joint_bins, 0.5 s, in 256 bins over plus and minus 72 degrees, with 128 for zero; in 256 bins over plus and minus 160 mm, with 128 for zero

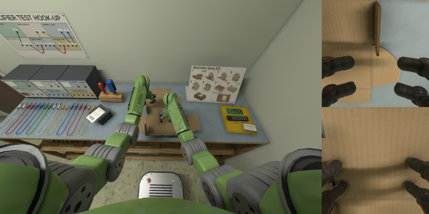R joints -18 9 31 59 139 121 64, 528 -48 17, 2 1 -100, -5 100 1, 84, tips 19 -50 146, 18 50 147, -18 50 146, -18 -50 146. L joints -9 30 11 66 138 118 60, 649 121 91, 21 1 -98, -3 100 0, 48, tips 18 32 131, 18 -32 130, -18 -32 130, -18 32 130. Torso joints 791. Base. Camera 100 1 778, 58 1 -81, 2 -100 0

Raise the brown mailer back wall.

128 128 128 128 128 128 128 182 128 128 128 128 128 128 128 128 128 128 128 128 128 132 123 125 135 111 137 78 128 124 128 128 133 128 128 133 128 128 124 128 128 128 128 128
